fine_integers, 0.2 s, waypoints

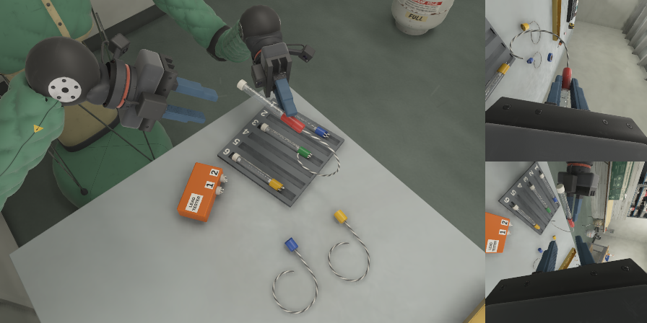R 754 79 277, 40 70 -59, 11 60 79, 36. L 819 222 190, 87 -46 -17, 14 -10 99, 17. Camera 1091 -119 746, -39 32 -86, 68 73 -4
75396,7896,27740,3968,25152,12133,3589,81937,22209,18956,15662,9109,8052,1707

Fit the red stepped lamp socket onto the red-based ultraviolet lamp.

75406,7956,27736,3973,25124,12099,3589,82192,22448,18150,18484,8123,9593,2
